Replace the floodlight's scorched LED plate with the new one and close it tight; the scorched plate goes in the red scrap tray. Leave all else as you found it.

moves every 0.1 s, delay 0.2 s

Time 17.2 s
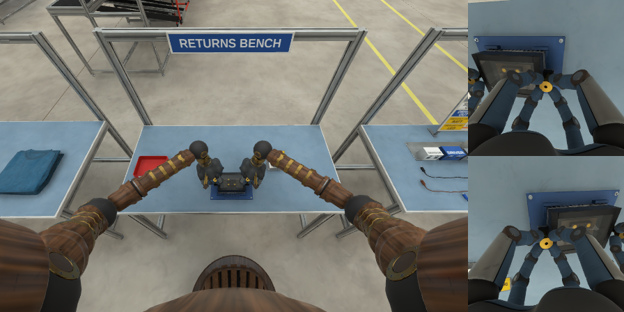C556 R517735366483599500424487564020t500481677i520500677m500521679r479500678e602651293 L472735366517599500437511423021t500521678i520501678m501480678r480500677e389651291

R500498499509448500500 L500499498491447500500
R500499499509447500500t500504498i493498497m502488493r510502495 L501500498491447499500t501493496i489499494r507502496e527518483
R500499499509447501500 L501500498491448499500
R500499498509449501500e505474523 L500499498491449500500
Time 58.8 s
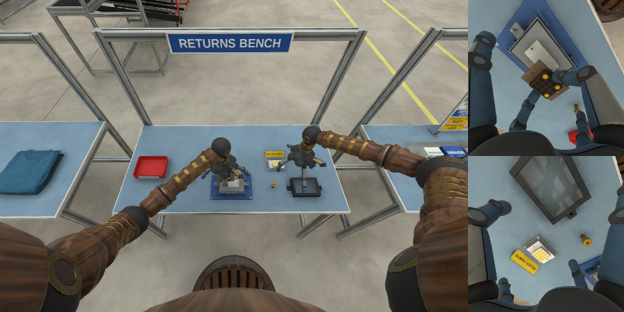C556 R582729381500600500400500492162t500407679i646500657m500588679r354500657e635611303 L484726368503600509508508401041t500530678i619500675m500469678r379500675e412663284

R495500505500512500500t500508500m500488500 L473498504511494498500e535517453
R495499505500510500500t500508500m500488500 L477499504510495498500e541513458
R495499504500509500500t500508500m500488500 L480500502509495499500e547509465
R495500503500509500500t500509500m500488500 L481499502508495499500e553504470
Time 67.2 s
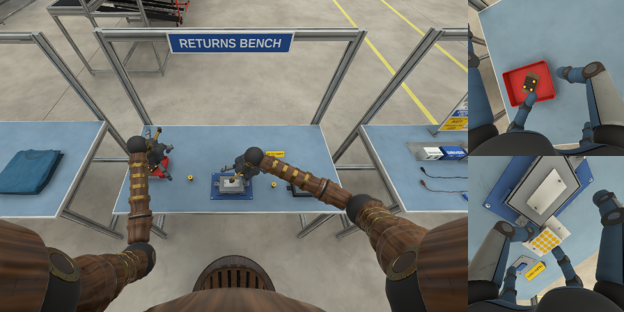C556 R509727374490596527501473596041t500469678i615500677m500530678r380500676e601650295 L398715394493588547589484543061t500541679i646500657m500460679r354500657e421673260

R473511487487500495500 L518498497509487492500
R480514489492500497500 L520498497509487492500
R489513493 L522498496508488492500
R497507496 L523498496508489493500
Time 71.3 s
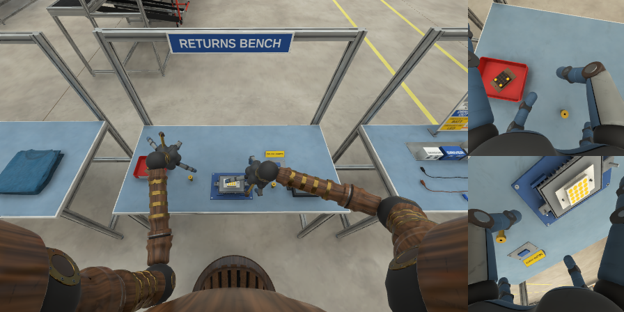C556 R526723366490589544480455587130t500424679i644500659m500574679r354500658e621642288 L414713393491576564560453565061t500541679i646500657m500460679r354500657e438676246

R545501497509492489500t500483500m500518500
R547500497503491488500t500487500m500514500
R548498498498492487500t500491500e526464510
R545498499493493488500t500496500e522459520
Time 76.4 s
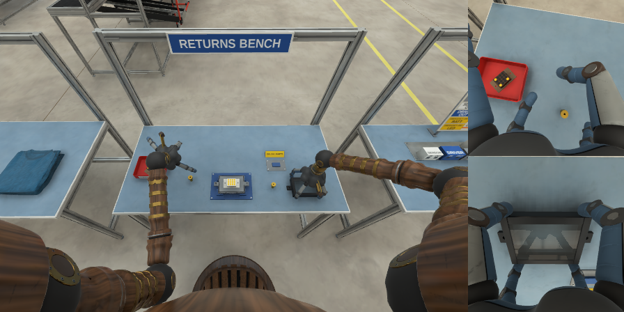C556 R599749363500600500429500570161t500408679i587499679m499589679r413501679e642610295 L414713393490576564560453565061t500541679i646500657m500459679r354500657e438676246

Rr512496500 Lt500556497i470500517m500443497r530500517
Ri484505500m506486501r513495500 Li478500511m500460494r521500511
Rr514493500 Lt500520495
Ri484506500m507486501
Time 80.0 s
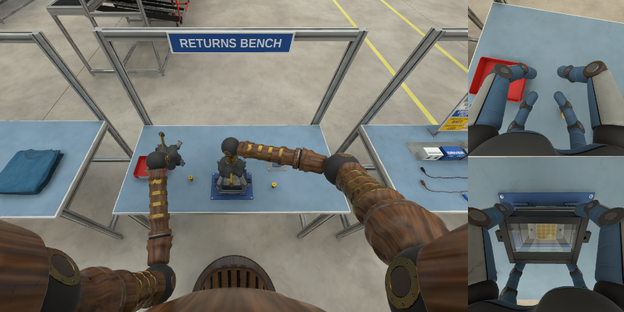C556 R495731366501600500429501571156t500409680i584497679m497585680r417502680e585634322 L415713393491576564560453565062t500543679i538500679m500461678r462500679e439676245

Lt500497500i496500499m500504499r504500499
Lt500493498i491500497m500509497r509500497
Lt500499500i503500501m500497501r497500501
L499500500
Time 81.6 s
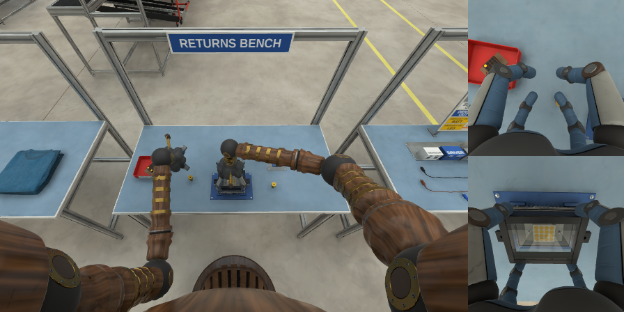C556 R493734367500600500428500569156t500409680i584497679m497585680r417502680e583635322 L421720387493587549558464573059t500540679i540500679m500460679r460500679e435675250

R500504499 L514514489482500497500
R501505499 L514515488482500497500e477491532
R501506498 L515517488483500497500e479490531
R500506498 L512519489485500498500
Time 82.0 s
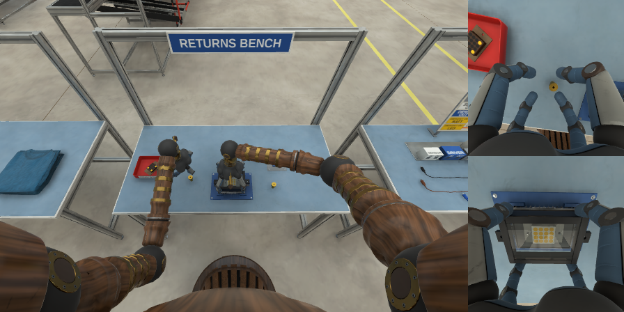C556 R493736366500600500428500569156t500409680i584497679m497585680r417502680e583636321 L428727381496597524557482580059t500540679i540500679m500460679r460500679e428673261

R500505498 L510519492489500498500
L506512495494500498500
R501500499 L502503497498500499500
hold
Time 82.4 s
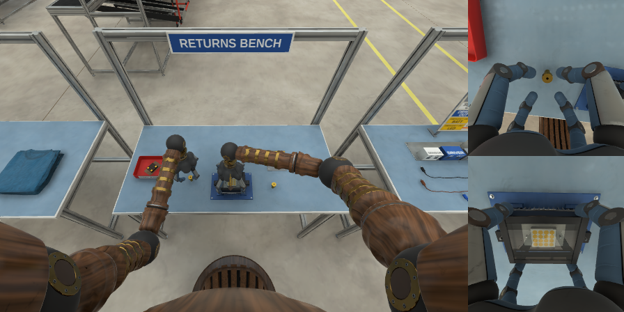C556 R493739366500600500428500569156t500409680i584497679m497585680r417502680e582637320 L434736376499600502557499582059t500540679i540500679m500460679r460500679e422670270

hold
hold
hold
R500500499t500506501i490507500m507491500r508496500
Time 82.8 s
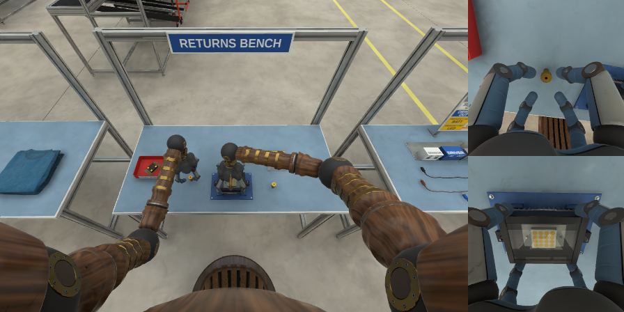C556 R493739366500600500428500569156t500409680i584497679m497585680r417502680e582637320 L434737376500600500557500582059t500540679i540500679m500460679r460500679e422670271

R500501499t500501500i498501500m501499500r501499500
Rt500499500i501500500m500501500r499500500
R501497499500499500500t500498500i501500500m500501500r498499500
R502484498500498500500t500498500i502501500m501502500r498498500e504491506
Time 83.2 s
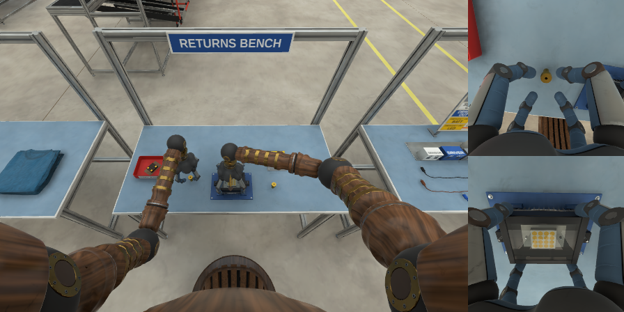C556 R493740366500600500428500570157t500409680i585496679m497586679r416503679e581637320 L434737376500600500557500582059t500540679i540500679m500460679r460500679e422670271

R505471498500496500500t500497500i503501500m501502500r498499500
R517472499500490500500t500494499i509502500m502508500r491498500
R529481499500484500500t500504499i498503499m503499499r501498499
R532489498499481500500t500515499i490503499m503491499r509498499
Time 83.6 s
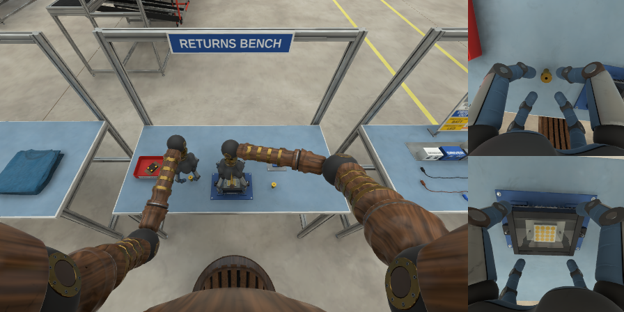C556 R495732366500600501424499565163t500406680i588497679m497588679r413502680e585634322 L434737376500600500557500582059t500540679i540500679m500460679r460500679e422670271

R530493498499481499500t500518500i489502500r510499500e523485502
R527496498500482499500t500512500i489501500m500489500r511500500e520485503
R525498498499482500500i487500500m500487500r512500500
R525499499499482500500t500502500i488500500m500487500r511500500
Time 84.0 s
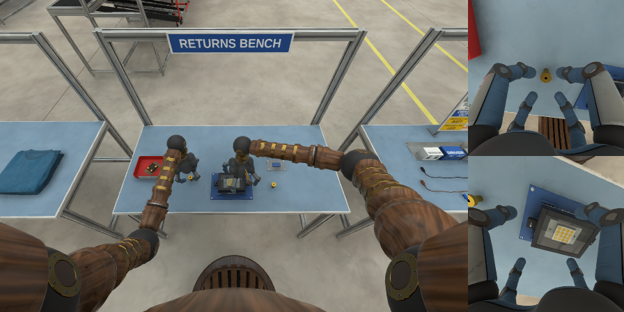C556 R508728366500600501409500541142t500420679i581500679m500582679r419500679e597628322 L434737376500600500557500582059t500540679i540500679m500460679r460500679e421670271

R524499499500482500500t500504500i488500500m500488500r512500500
R523499498500482499500t500507500i488500500m500488500r512500500
R523498498500481499500t500509500i488500500m500488500r512500500
R523499498500481500500t500511500i488500500m500488500r512500500e514485501
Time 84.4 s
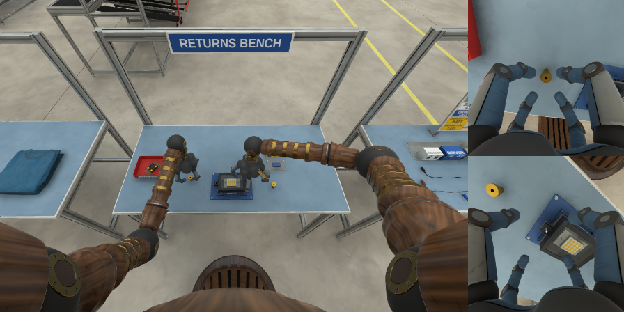C556 R519727365500600500401499514123t500425679i567500679m500567679r433500679e606623321 L434737376500600500557500582059t500540679i540500679m500460679r460500679e422670271

R522499498499482500500t500512500i488500500m500488500r512500500
R523499499499482500500t500512500i488500500m500488500r513500500
R523499499500482500500t500512500i488500500m500488500r513500500
R524500498500482500500t500512500i490500500m500489500r511500500
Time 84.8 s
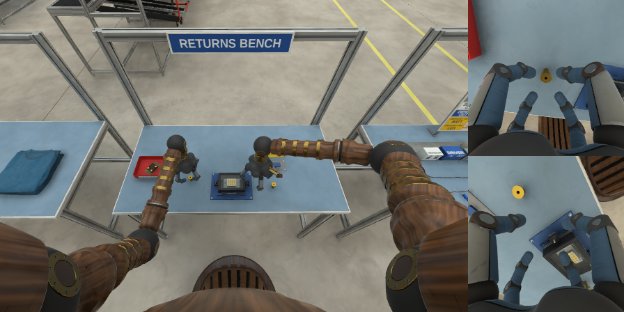C556 R529727365500600500401500484094t500439679i552500679m500553679r447500679e613616320 L434737376500600500557500582059t500540679i540500679m500460679r460500679e421670271

R524500498500482500500t500512500i495500500m500495500r506500500
R525501498500482500500t500512500i496500500m500496500r504500500
R527504498500482499500t500503499i494500499m500495499r506500498e511486499
R527508498500482499500t500501500i498500500m500498500r501500500
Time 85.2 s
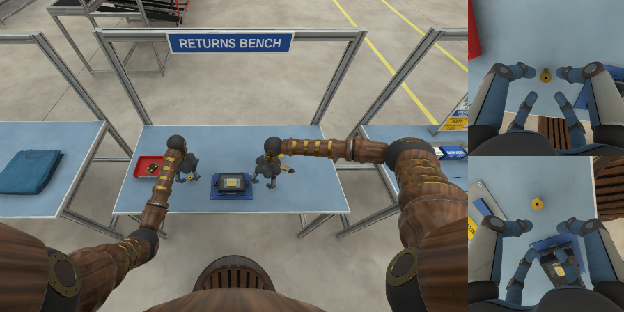C556 R540728365499600500410500457068t500454679i542500679m500542679r459500679e620611319 L434737376500600500557500582059t500540679i540500679m500460679r460500679e421670271

R527512499500482500500t500501500i499500500m500499500r501500500
R520518498500485500500t500507499i494500498m500493498r507500498
R513519498500486500500t500502500i501500500m500501500r499500500
R505512499500478500500t500501500
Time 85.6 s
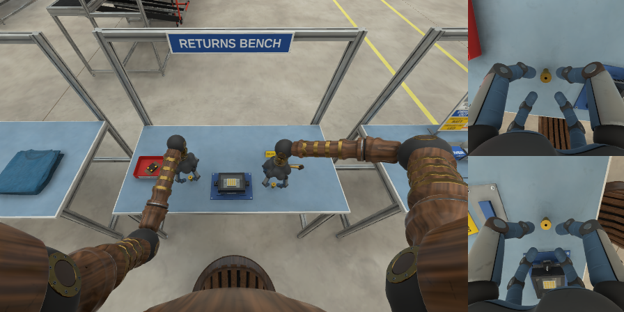C556 R552733365500600500425500433062t500458679i538500679m500539679r462500679e626606317 L434737376500600500557500582059t500540679i540500679m500460679r460500679e421670271

R500503499500469500500i504500501r495500501
R499499499500465499500e490485516
R499498499500464499500
R499498499500464500500e497499503
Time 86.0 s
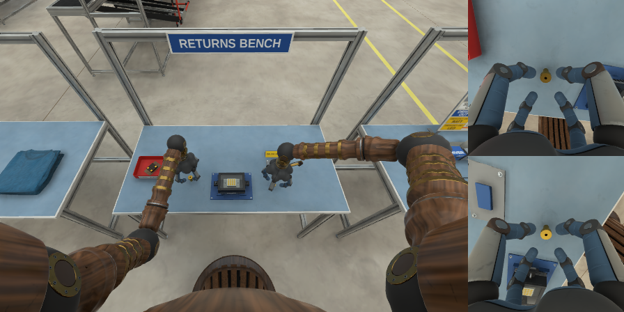C556 R554737364500600500456500410060t500460679i539500678m500539678r461500679e624605318 L434737376500600500557500582059t500540679i540500679m500460679r460500679e421670271

R500499498500467500500
R501499498500480500500
R500499499
hold
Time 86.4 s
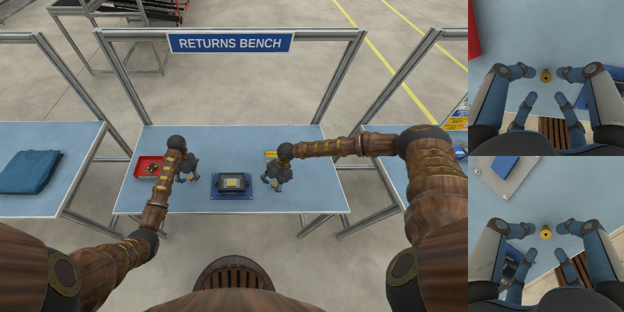C556 R554737364500600500506500400060t500460679i539500678m500540678r460500679e623601321 L434737376500600500557500582059t500540679i540500679m500460679r460500679e421670271

hold
R499499499501500500500
hold
R500505499500500500500t500504500i496500500m500496500r505500500 L500505499t500496500i495500500m500505500r505500500
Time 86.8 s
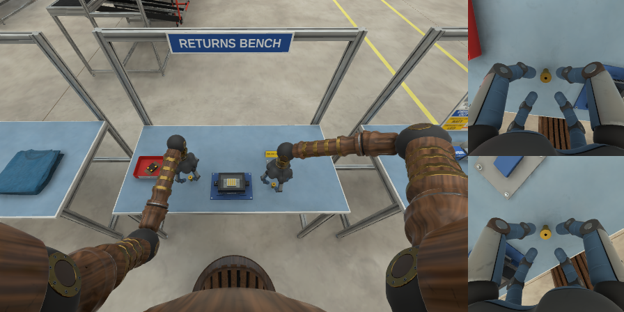C556 R554737364500600500508500400060t500460679i539500678m500540678r460500679e623600322 L434737376500600500557500582059t500540679i540500679m500460679r460500679e421670271

R500515499 L500516500
R499518499t500509500i491500500m500491500r509500500 L500519500t500491500i494500500m500506500r510500500
R499514499t500504500i496500500m500496500r505500500e496517495 L500514499t500496500i494500500m500505500r505500500
R500508499t500508500i492500500m500492500r508500500e499515493 L499509499t500492500i490500500m500509500r509500500
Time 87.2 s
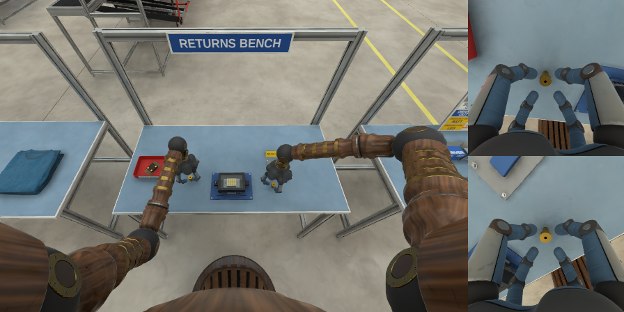C556 R554742364500600500508500400053t500464679i536500679m500537678r464500679e622603322 L434742376500600500557500582052t500536679i536500679m500464679r464500679e421670272

R500505498t500511500i489500500m500489500r512500500e498509497 L500505499t500489500i487500500m500512500r511500500
Rt500511500i488500500m500489500r512500500 Lt500489501i488500500m500512500r511500500
Rt500501500i497500499m500497499r503500499 L499500498t500495500i493500499m500506499r506500499
R499500499t500504498i493500497m500493497r507500496
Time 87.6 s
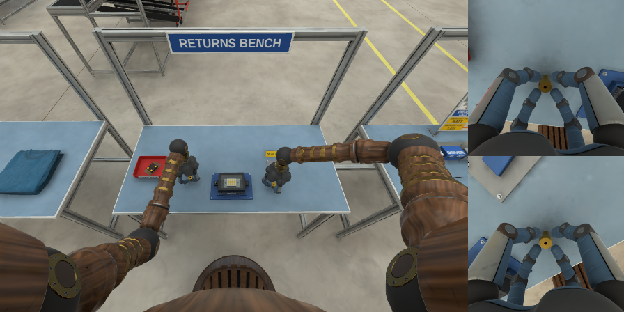C556 R554745364500600500508500400032t500475679i526500679m500527679r475500679e621608320 L434745376500600500557500582031t500525679i525500680m500474679r475500679e422670272

R499500499t500506497i491500496m500491496r509500495 Lt500498498i494500497m500505497r505500497
Rt500508497i490500496m500490496r510500496 Lt500494497i490500495m500510495r510500495
Ri491500496r510500496 Lt500494497i489500494m500510495r511500495
hold
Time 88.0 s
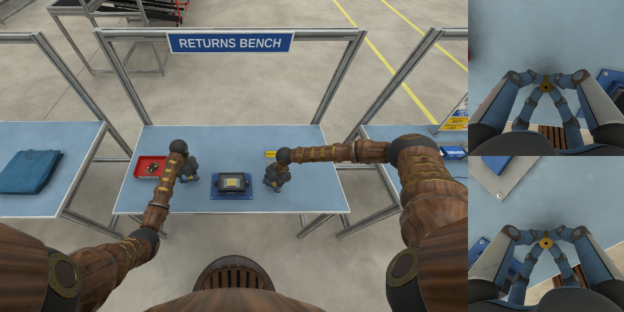C556 R554745364500600500508500400022t500479678i521500678m500521677r480500677e621608320 L434745376500600500557500582022t500521678i520500679m500479678r479500678e422670272

Ri490501495m500492496 L500499498t500495497
hold
Rt500506497m499491496r510500495 Lr510499495
hold
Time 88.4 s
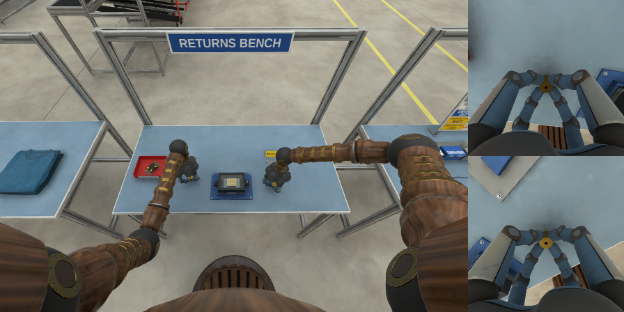C556 R554745364500600500508500400021t500480678i521500678m500520677r480500678e621608320 L434745376500600500557500582020t500520678i520501678m500480678r480500678e422670271

hold
R499487498500499500500r511499494 L500489499
R497476498500497500500 L501478498500502500500
R490467500500492500500 L507469497500505500500
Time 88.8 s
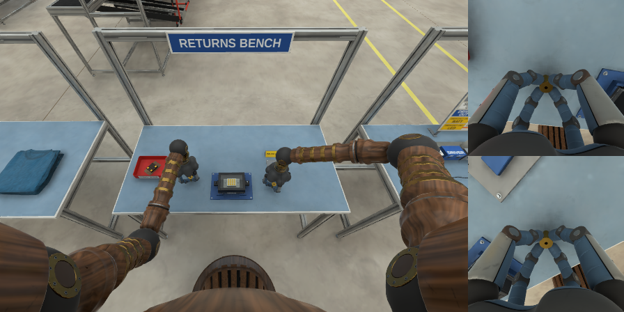C556 R554745364500600500508500400021t500480678i521500678m500520678r480500678e621608319 L434745376500600500557500582020t500520677i520501678m500480678r480500678e422670271

R481463500500487500500 L515465495500508500500
R471469500500484500500 L526469492500512500500m500510495r511500494
R464480501500482500500 L537478489499514500500e502498505
R460490501500482500500 L543488488499515500500e503498505
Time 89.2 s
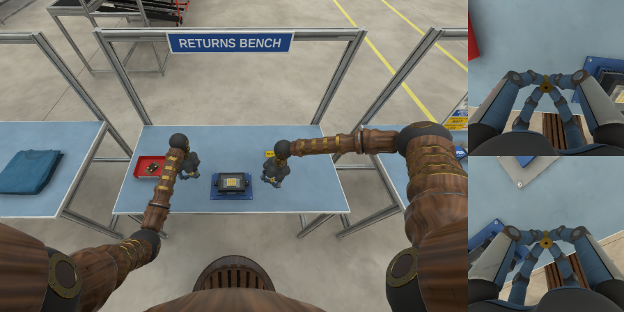C556 R548730364500600501523501403021t500480678i521500678m500520678r480500678e622599323 L439731375500600501564499576020t500520677i520501678m500480678r480500678e422670271

R459495502500483500500 L544495488500515500500e506499504
R457498501500483500500 L544499487500514499500
R458499501500484500500e462502519 L540499488500511499500
R464500500500488500500 L532499490500508500500
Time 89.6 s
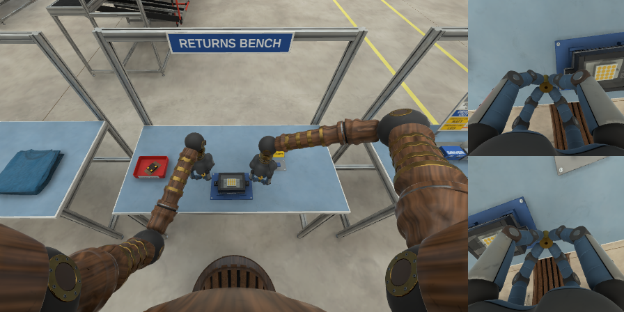C556 R531727365500600500549500413021t500480678i521500678m500520678r480500678e611596331 L459727369500600501580500560020t500520678i520501678m500480678r480501678e425671270

R473499500500493500500 L523500493500505500500
R486499499500497500500 L512500496
R496499499
hold
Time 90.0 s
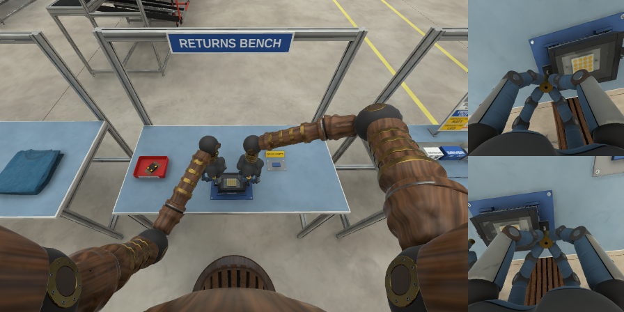C556 R517727366500600500562500422021t500480678i521500678m500520678r480500678e598597338 L472727366499600500586500551020t500520678i520501678m500480678r480501678e429671271

hold
hold
R500504499 L500504499
R500508499 L500509499
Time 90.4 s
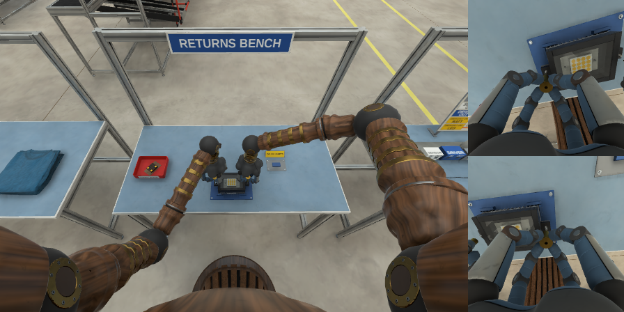C556 R516727366500600500562500422021t500480678i521500678m500520678r480500678e597597338 L472727366500600500586500551020t500520678i520501678m500480678r480501678e429671271

R500508499 L500509499
R500506500501498500500 L500506500500499500500
R500504499501492500500 L500504499500494500500
R500502499500485500500 L500502499500489500500
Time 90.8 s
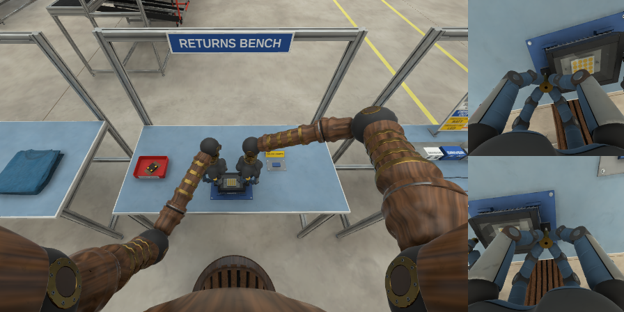C556 R516730366500600500563500422021t500480678i521500678m500520678r480500678e596599337 L472731366500600500586500551020t500520678i520501678m500480678r480501678e429671271

R500501499500482500500i489502494m499490495r511500495 L499501498500486500500
R500502499500481500500 L499502499500485500500
R499503498500481500500e491495505 L500503499501486500500
R499503499500483500500 L500503499501487500500
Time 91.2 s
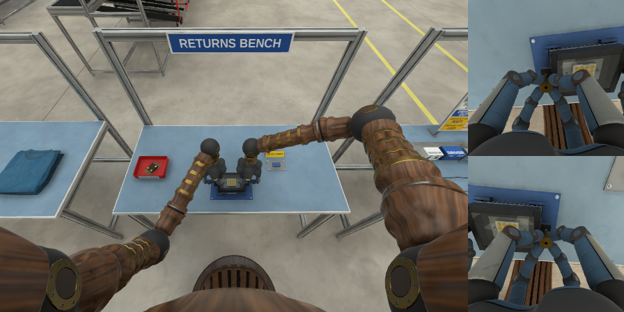C556 R517732366500600500579500438021t500480678i520500678m500520678r480500678e595599338 L472732366500600500576500565020t500520678i520501678m500480678r480501678e430671271

R500503499500490500500 L500503498500492500500
R500502499 L500503498
R500501498
L500500498
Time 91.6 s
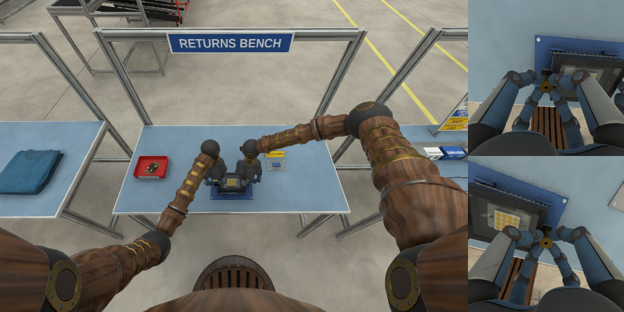C556 R517734366500600500590500456021t500480678i520500677m500520678r480500678e593597340 L472734366500600500565500576020t500520678i520501678m500480678r480501678e431671270

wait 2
Ri490501495
R500499499500503500500 L500499498500503500500
R500499499500521500500 L500499498500521500500e493498506
R500499499500539500500 L500500499500538499500
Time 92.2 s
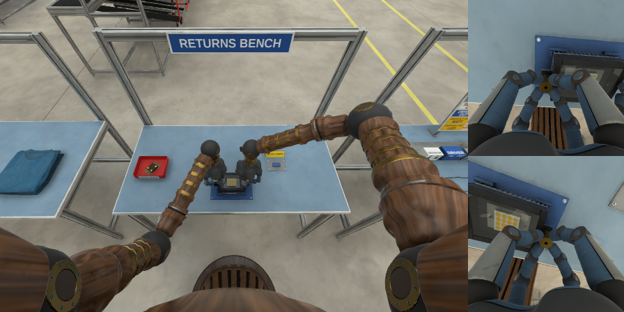C556 R516734366500600500589500455021t500480678i520500678m500520677r480500678e593597339 L472734366500600500565500576020t500520677i520501678m500480678r480500678e431671270

R501499499499534504500 L499499499501534495500i489499494m501509495r510498495
R502499499499521509500 L499499498502521491500
R502499499499515511500 L499499498502515489500
R502499498499515511500 L498499499501515489500
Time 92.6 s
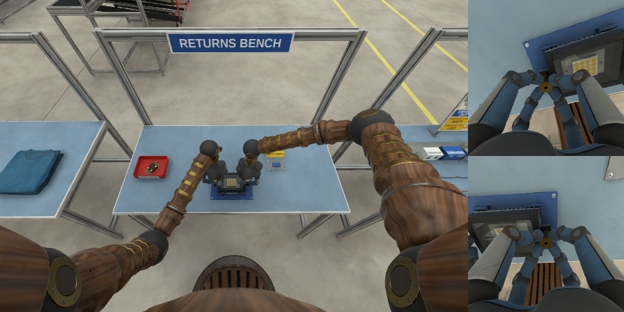C556 R517734366497600499563501423021t500480678i520500678m500520677r480500678e597602336 L472734366503600500590497543020t500520677i520500678m500480678r480501678e429671269

R501500498497526507500m499491495r512499493e517514485 L499500499503526493500
R500500499494539503500 L500500499506540498500
R500499499493545501500 L500500499508546500500e489496507
R499499499492546500500i492502496r513499492 L500499499508547500500i489501495
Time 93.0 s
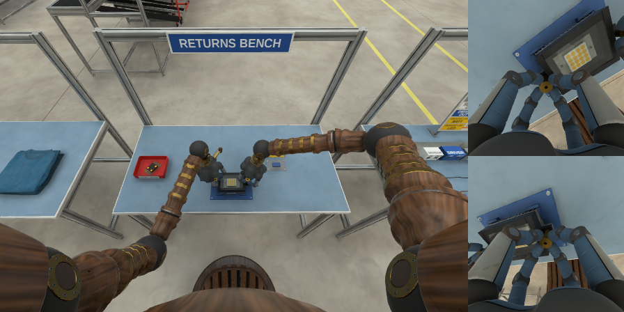C556 R517734366483599500536506407021t500479678i520499677m500520677r480500679e607607329 L472734366517599500598483514021t500520678i520500678m501480677r480500678e428672266

R499499499492547500500 L500499499508548499500
R500499498492548500500e502522485 L500500499508549499500i488501494
R500500498492548501500 L500500499509549500500
R499500499492548501500 L500499499509549500500e485495509
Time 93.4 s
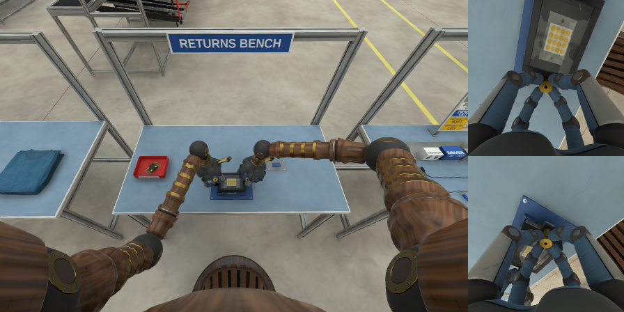C556 R517734366483599500466494406021t500480678i520500677m500520677r480500678e610617322 L472735366517599500581486444021t500520678i520500679m500480677r480500678e424671268

R499499499491549500500 L501499499509549500500
R499499498491550500500e496523484 L500500499509551499500e480493512
R499499498491551500500 L500499499509552499500
R499499498491551500500 L500499499509552500500
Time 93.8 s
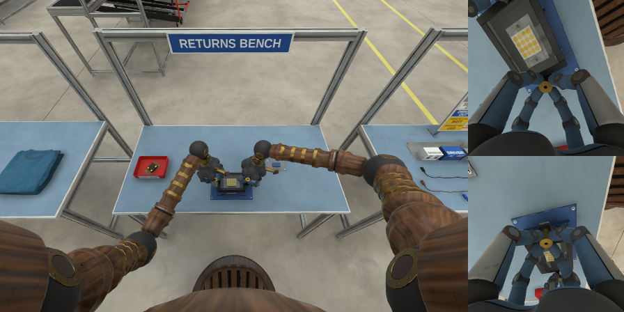C556 R517734366483599500412485456021t500480677i520500677m500521678r480501678e611627314 L472735366517599500520497402020t500520677i520500679m500479678r480500677e419670269

R500500498492551501500t500504498i491502496m498489494r512498494e492525480 L501499499509552500500e474488517
R499500498492551501500 L501499499509551499500
R499499498491551500500 L500500499509551499500
R499499498491551500500e485525480 L501500499509552500500e472481523
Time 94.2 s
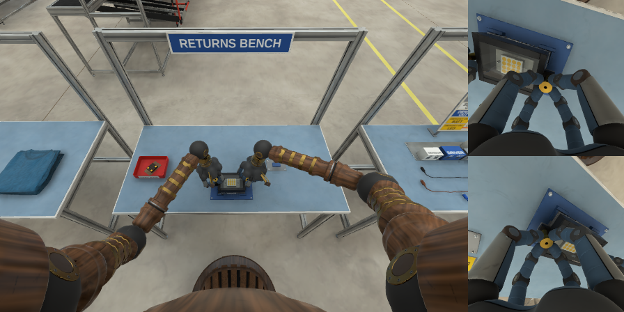C556 R517734366483599500407484534021t500480677i521500678m500521678r481501677e609638305 L472734366516599500443510419020t500520677i520500679m500480678r480500678e409666274

R499500499491551500500 L501499499509552500500t500497499m501510495
R499500499491551500500i489502495m498490495 L501499499509552499500
R499500498492551500500e480522479 L500500499508552499500
R499500498492551500500 L500500499509552499500
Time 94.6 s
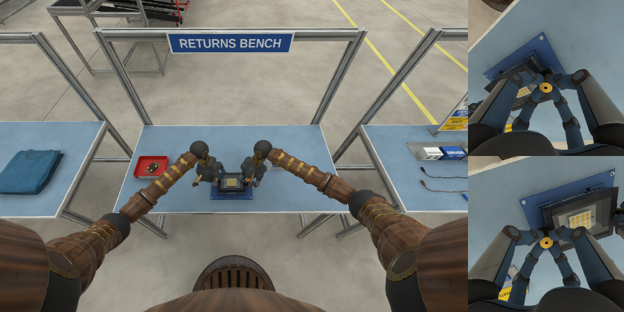C556 R517734366483599500460493592021t500480678i521500678m500520677r481500677e603649295 L472735366516599501402516486020t500520677i520500678m500479678r480500678e397659283

R499500498491551501500e477520481 L501499499509552499500
R499500498491551501500 L501499499509551499500
R499500499492551500500e474517483 L501500499509551499500
R499500499492551499500t500506497i489502494m499492496r511499495 L501500499509552499500
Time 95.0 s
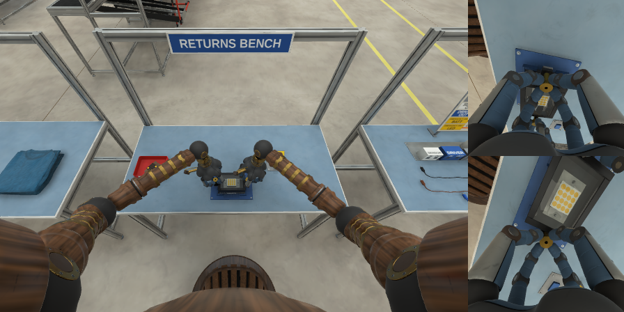C556 R517734366483598500538507592021t500479678i521500679m500520677r481500677e594659285 L472735366517599500423513563021t500521678i519500678m500480678r479501678e387649293

R499500499491551500500e475512488 L501499499509552500500
R499500499491551500500 L501499499509551500500
R499500499492551500500t500507497i490501495m499493497e479508491 L501500499509551499500t500497498i494500497m501505498r507498496
R499500498492551500500 L501500499509552499500t500499500i499500500m500501500r501500500
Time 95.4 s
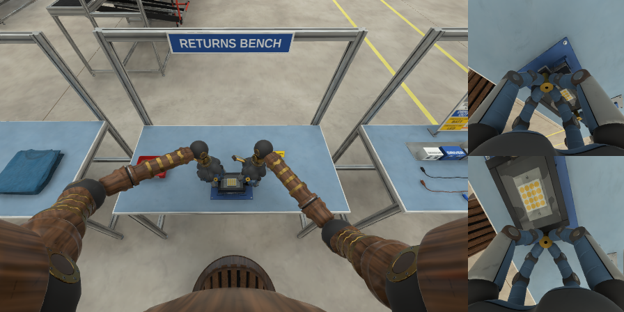C556 R517734367483598500592516536021t500479678i520500678m500519676r480500678e583666277 L472734366516599500492501600020t500521678i519501678m500481677r479501679e382637303

R499500498492550500500t500504498i494501497m500496498r508500496e484504494 L501500499507543499500t500501500i501500500m500499500r499500500
R499500499492549500500t500501499i499500499m500499499r502500499 L501500499504522499500t500501500i501500500m500498500r498500500
R499500499493543500500t500499500i501500500m500501500r499500500 L501500499501506499500
R499500499496524500500t500498500i502501500m500501500r499499499
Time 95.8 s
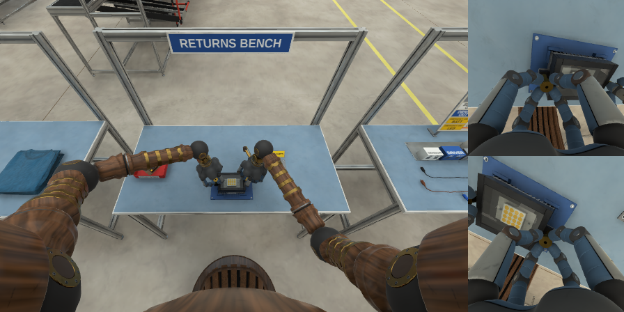C556 R517734366483598500593516467021t500479679i520500678m500519676r480500678e574670272 L472734366517599500557490582022t500522679i520500678m500480677r479501679e380626312

Ri501501500
R500500499
hold
Li499501499
